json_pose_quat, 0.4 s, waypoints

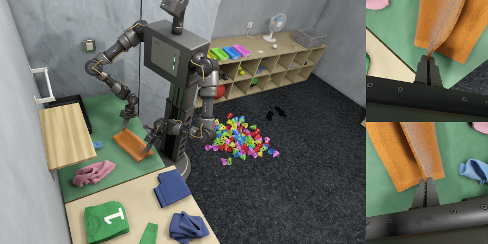R 342 -120 848, 48 15 -87, 88 -5 48, 2. L 365 134 840, 47 -3 -88, -88 5 -48, 3. Base. Camera 1062 803 2058, -61 -39 -69, -64 75 15
{"right": {"position": [0.342, -0.120, 0.848], "rotation": [0.120, 0.688, 0.678, 0.230], "gripper": 0.002}, "left": {"position": [0.365, 0.134, 0.840], "rotation": [0.167, -0.666, 0.704, -0.179], "gripper": 0.003}, "base": [0.000, 0.000, 0.000]}

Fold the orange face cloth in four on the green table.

{"right": {"position": [0.317, -0.122, 0.828], "rotation": [0.123, 0.687, 0.677, 0.235], "gripper": 0.000}, "left": {"position": [0.344, 0.135, 0.820], "rotation": [0.192, -0.659, 0.698, -0.204], "gripper": 0.000}, "base": [0.000, 0.000, 0.001]}
